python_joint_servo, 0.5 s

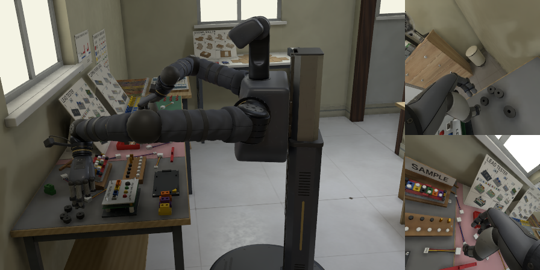R joints 103 30 -87 119 -112 100 -81, 487 -77 163, 0 0 -100, 97 -25 0, 29, tips 15 16 124, 15 78 126, 6 43 74, -10 40 66, -22 39 60. L joints 103 39 -116 77 -99 105 -40, 579 369 60, -1 0 -100, 28 -96 0, 27, tips 15 -26 124, 24 -68 125, 6 -68 125, -10 -40 66, -21 -39 59. Torso joints 533. Base. Camera 10 1351 659, 17 -92 -35, -99 -17 -4
right.servo_j([1.798, 0.527, -1.522, 2.072, -1.956, 1.753, -1.405])
right.gripper.move(0.029)
right.move_thumb(0.015, 0.016, 0.124)
right.move_index(0.015, 0.078, 0.126)
right.move_middle(0.006, 0.043, 0.074)
right.move_ring(-0.010, 0.040, 0.066)
right.move_little(-0.022, 0.039, 0.060)
left.servo_j([1.805, 0.676, -2.017, 1.339, -1.725, 1.834, -0.703])
left.gripper.move(0.027)
left.move_thumb(0.015, -0.026, 0.124)
left.move_index(0.024, -0.068, 0.125)
left.move_middle(0.006, -0.068, 0.125)
left.move_ring(-0.010, -0.040, 0.066)
left.move_little(-0.021, -0.039, 0.059)
torso.move(0.533)
base.move(0.000, 0.000, 0.000)

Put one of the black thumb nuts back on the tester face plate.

right.servo_j([1.797, 0.525, -1.522, 2.071, -1.956, 1.754, -1.406])
right.move_index(0.015, 0.077, 0.125)
right.move_middle(0.006, 0.043, 0.073)
right.move_ring(-0.010, 0.041, 0.065)
right.move_little(-0.021, 0.039, 0.060)
left.servo_j([1.807, 0.681, -2.017, 1.345, -1.726, 1.835, -0.703])
left.gripper.move(0.028)
left.move_thumb(0.015, -0.025, 0.124)
left.move_index(0.024, -0.068, 0.126)
left.move_middle(0.006, -0.069, 0.125)
